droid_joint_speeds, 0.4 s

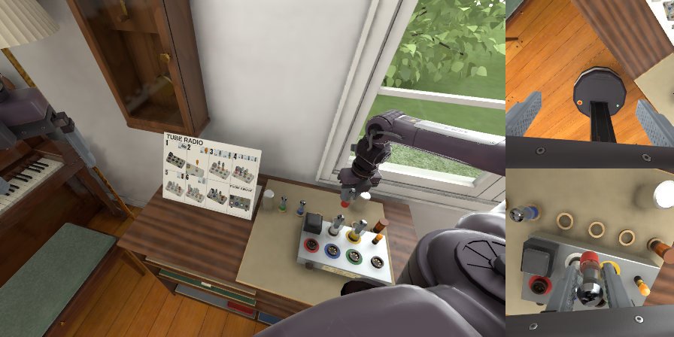R joints 78 92 -96 94 -72 -1 116, 354 -540 210, 0 0 -100, -42 -91 0, 30. L joints 149 18 -132 90 -74 55 149, 493 136 549, 0 0 -100, 0 -100 0, 110. Torso joints 868. Base. Head -29 46. Camera 126 -42 800, 61 -33 -72, -48 -88 0

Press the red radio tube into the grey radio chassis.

[0.08, 0.11, 0.09, 0.76, -0.19, -0.14, 0.63, 0.85, 0.01, -0.02, -0.01, -0.03, -0.01, 0.03, -0.02, 0.00, -0.009, 0.000, 0.000, 0.000, 0.00, 0.00]
